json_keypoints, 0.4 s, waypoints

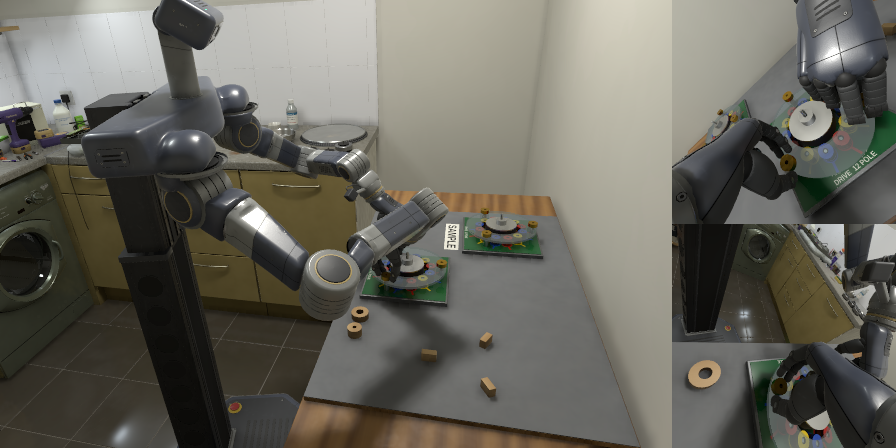R 445 -58 75, 1 0 -100, -57 82 0, 27, tips 15 26 124, 23 68 125, 6 68 125, -10 41 64, -22 39 59. L 481 85 75, -1 -1 -100, -92 38 1, 27, tips 15 -26 124, 24 -68 125, 6 -68 125, -10 -41 61, -21 -39 55. Base. Camera 345 -1016 707, -1 89 -45, 100 -2 -6
{"right": {"points": [444.1, -57.7, 195.0, 458.2, -77.5, 75.1, 431.3, -38.4, 74.8], "thumb": [14.9, 25.6, 123.6], "index": [23.4, 68.3, 124.9], "middle": [6.4, 67.9, 125.0], "ring": [-10.1, 41.0, 64.4], "little": [-21.6, 39.5, 58.7]}, "left": {"points": [482.2, 85.8, 194.7, 459.4, 93.8, 74.8, 502.9, 76.0, 74.6], "thumb": [15.3, -25.7, 124.1], "index": [23.8, -67.6, 125.2], "middle": [5.8, -67.9, 125.0], "ring": [-9.6, -40.5, 61.3], "little": [-21.4, -39.4, 55.3]}, "base": [0.0, 0.0, 0.000]}

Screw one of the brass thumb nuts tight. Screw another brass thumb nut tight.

{"right": {"points": [444.4, -57.7, 195.7, 461.6, -74.3, 75.8, 428.0, -41.4, 75.6], "thumb": [15.4, 25.7, 124.6], "index": [23.4, 67.5, 124.9], "middle": [6.4, 67.2, 125.0], "ring": [-10.1, 39.9, 66.0], "little": [-21.3, 39.5, 58.9]}, "left": {"points": [482.7, 84.8, 195.6, 459.1, 90.0, 75.7, 505.4, 80.2, 75.5], "thumb": [15.6, -26.2, 123.8], "index": [23.8, -67.5, 125.1], "middle": [5.8, -67.5, 125.0], "ring": [-9.6, -40.5, 63.2], "little": [-21.4, -39.4, 58.1]}, "base": [0.0, 0.1, 0.000]}
